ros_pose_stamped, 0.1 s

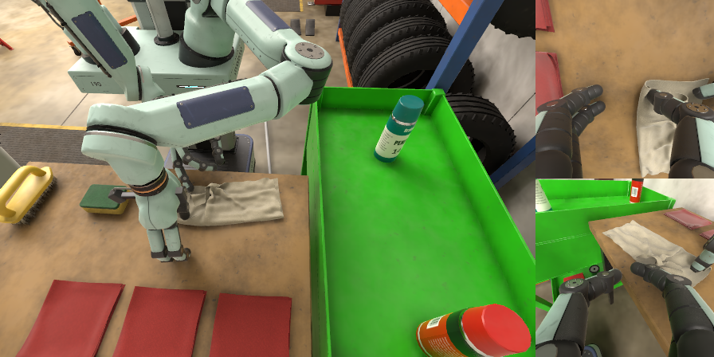R 436 243 824, 46 72 -52, 85 -53 3, 48, tips 0 -16 177, 15 18 178, -15 91 178. L 642 212 824, 3 0 -100, -99 -14 -3, 71, tips 0 48 177, 15 -45 178, -15 -45 178. Camera 872 433 1345, -60 -6 -80, -8 100 -2
right_pose: {position: {x: 0.4361, y: 0.2435, z: 0.8243}, orientation: {x: -0.758, y: -0.432, z: -0.434, w: 0.224}}
right_gripper: {position: 0.0481}
right_thumb: {thumb_x: 0.0000, thumb_y: -0.0159, thumb_z: 0.1768}
right_index: {index_x: 0.0152, index_y: 0.0185, index_z: 0.1784}
right_middle: {middle_x: -0.0152, middle_y: 0.0911, middle_z: 0.1776}
left_pose: {position: {x: 0.6417, y: 0.2119, z: 0.8245}, orientation: {x: -0.754, y: 0.657, z: -0.012, w: 0.009}}
left_gripper: {position: 0.0709}
left_thumb: {thumb_x: 0.0000, thumb_y: 0.0481, thumb_z: 0.1772}
left_index: {index_x: 0.0152, index_y: -0.0453, index_z: 0.1781}
left_middle: {middle_x: -0.0152, middle_y: -0.0453, middle_z: 0.1780}

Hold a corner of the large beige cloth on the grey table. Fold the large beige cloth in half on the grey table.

right_pose: {position: {x: 0.4350, y: 0.2434, z: 0.8199}, orientation: {x: -0.764, y: -0.425, z: -0.425, w: 0.235}}
right_gripper: {position: 0.0337}
right_thumb: {thumb_x: 0.0000, thumb_y: -0.0161, thumb_z: 0.1765}
right_index: {index_x: 0.0152, index_y: 0.0184, index_z: 0.1783}
right_middle: {middle_x: -0.0152, middle_y: 0.0837, middle_z: 0.1808}
left_pose: {position: {x: 0.6513, y: 0.2114, z: 0.8213}, orientation: {x: -0.754, y: 0.656, z: -0.016, w: 0.015}}
left_gripper: {position: 0.0669}
left_thumb: {thumb_x: 0.0000, thumb_y: 0.0440, thumb_z: 0.1773}
left_index: {index_x: 0.0152, index_y: -0.0457, index_z: 0.1781}
left_middle: {middle_x: -0.0152, middle_y: -0.0452, middle_z: 0.1780}
